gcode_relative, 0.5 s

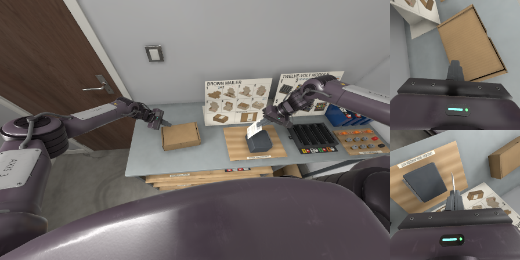R 427 -430 211, 13 35 -93, 37 85 37, 0. L 589 46 125, 1 -62 -79, -84 41 -34, 0. Base. Head -12 58. Camera 123 -17 779, 52 -11 -85, -21 -98 0

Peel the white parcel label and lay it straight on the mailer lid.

T1 G91 G1 X42.7 Y124.2 Z0.1 A-2.8 B1.4 C-21.2 S0.9
T2 G91 G1 X0.1 Y0.2 Z0.0
